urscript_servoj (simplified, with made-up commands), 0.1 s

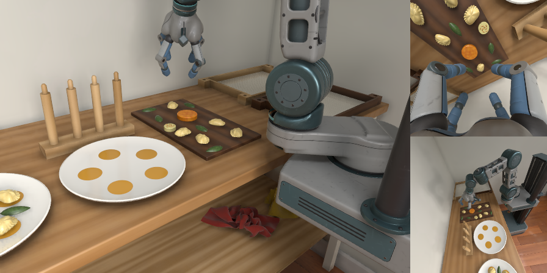R joints -43 28 -2 112 24 52 -12, 564 121 182, 32 -17 -93, 94 13 30, 79, tips 0 -49 157, 49 0 157, 0 49 157, -49 0 157. Torso joints 572. Base. Camera -176 720 435, 64 -62 -45, -68 -73 4
servoj([-0.7536, 0.4839, -0.0363, 1.9526, 0.4163, 0.9051, -0.2031])
rq_move(130)
set_thumb([0.000, -0.049, 0.157])
set_index([0.049, 0.000, 0.157])
set_middle([0.000, 0.049, 0.157])
set_ring([-0.049, 0.000, 0.157])
set_torso([0.572])
set_base([0.000, 0.000, 0.0000])

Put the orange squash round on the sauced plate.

servoj([-0.7029, 0.4616, 0.0064, 1.9331, 0.3546, 0.9266, -0.3316])
set_thumb([0.000, -0.048, 0.157])
